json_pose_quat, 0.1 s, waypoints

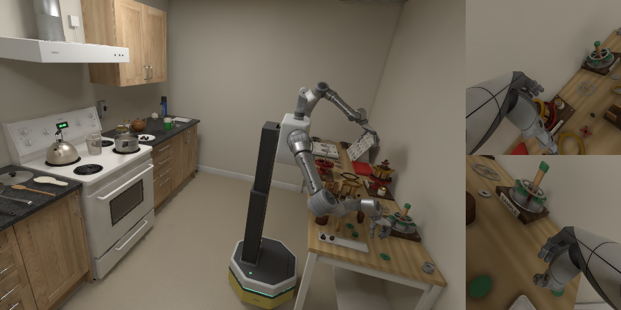R 591 -303 910, 0 1 -100, 95 32 0, 33, tips 15 26 134, 25 75 135, 7 75 135, -11 44 71. L 589 390 1244, 0 0 -100, -96 29 0, 104, tips 9 10 133, 25 -112 135, 7 -113 135, -11 -113 131. Base. Camera 44 -1620 1772, -22 90 -37, 96 27 9
{"right": {"position": [0.591, -0.303, 0.910], "rotation": [0.001, -0.582, -0.813, -0.003], "gripper": 0.033, "thumb": [0.015, 0.026, 0.134], "index": [0.025, 0.075, 0.135], "middle": [0.007, 0.075, 0.135], "ring": [-0.011, 0.044, 0.071]}, "left": {"position": [0.589, 0.390, 1.244], "rotation": [0.001, 0.595, -0.804, -0.001], "gripper": 0.104, "thumb": [0.009, 0.010, 0.133], "index": [0.025, -0.112, 0.135], "middle": [0.007, -0.113, 0.135], "ring": [-0.011, -0.113, 0.131]}, "base": [0.000, 0.000, 0.000]}

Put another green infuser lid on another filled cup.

{"right": {"position": [0.628, -0.380, 0.897], "rotation": [-0.001, -0.607, -0.794, -0.002], "index": [0.026, 0.075, 0.135]}, "left": {"position": [0.589, 0.391, 1.244]}, "base": [-0.001, 0.000, 0.000]}
